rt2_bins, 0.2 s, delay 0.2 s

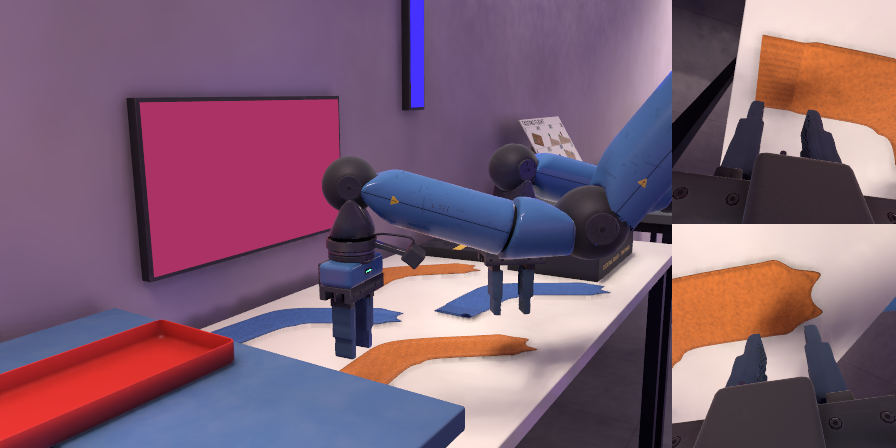R 404 223 77, 0 0 -100, -80 -60 0, 37. L 535 487 76, 0 0 -100, 5 -100 0, 36. Base. Camera 79 1190 403, 56 -81 -18, -83 -56 -3

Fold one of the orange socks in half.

0 129 125 114 129 127 128 156 131 129 114 128 128 128 158 128 128 128
